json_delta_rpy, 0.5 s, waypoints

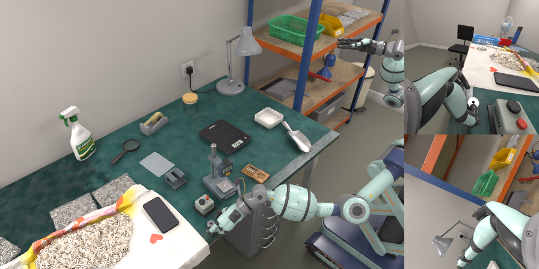R 555 -90 377, 61 79 4, 77 -58 -26, 96, tips 15 -12 123, 21 106 124, 4 106 125, -13 107 122. L 443 871 22, 62 22 -76, 33 -94 0, 26, tips 16 -19 106, 16 -75 108, 6 -43 74, -10 -41 66. Camera -94 1339 1072, 58 -48 -65, -66 -75 -4

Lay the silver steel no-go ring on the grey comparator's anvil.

{"left": {"position": {"x": 8.5, "y": 5.8, "z": -23.3}, "thumb": {"thumb_x": -0.2, "thumb_y": 0.3, "thumb_z": -0.2}, "index": {"index_x": 0.0, "index_y": -0.1, "index_z": 0.0}, "middle": {"middle_x": 0.0, "middle_y": -0.2, "middle_z": 0.8}, "ring": {"ring_x": 0.0, "ring_y": -0.2, "ring_z": 0.1}}}
